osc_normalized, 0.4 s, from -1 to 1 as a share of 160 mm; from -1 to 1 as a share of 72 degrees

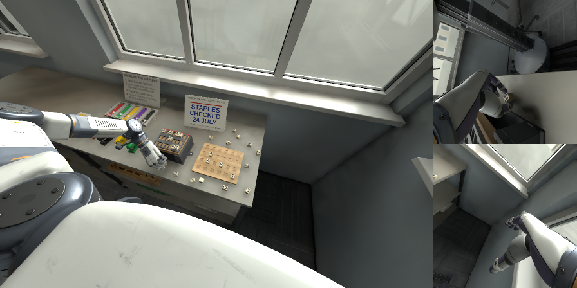R 347 -471 304, 0 0 -100, 100 0 0, 96, tips 15 -12 123, 21 106 124, 4 106 125, -13 107 122, -28 104 102. L 353 419 22, 29 -28 -91, 70 71 0, 12, tips 15 -28 124, 15 -66 126, 6 -44 74, -10 -40 66, -21 -39 60. Base. Head 22 53. Camera 119 28 674, 56 23 -80, 38 -93 0

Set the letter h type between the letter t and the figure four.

[0.000, 0.000, 0.000, 0.000, 0.000, 0.000, -1.00, 0.000, 0.000, 0.000, 0.000, 0.000, 0.000, 0.000, 0.000, 0.000, 0.000, 0.000, 0.000, 0.000, 0.000, 0.000, 0.000, -0.001, -0.003, -0.001, 0.001, -0.001, 0.90, 0.005, -0.032, 0.000, 0.008, 0.032, 0.000, 0.000, 0.000, 0.000, 0.000, 0.000, 0.000, 0.000, 0.000, 0.000, 0.000, 0.000, 0.000, 0.000, 0.000]
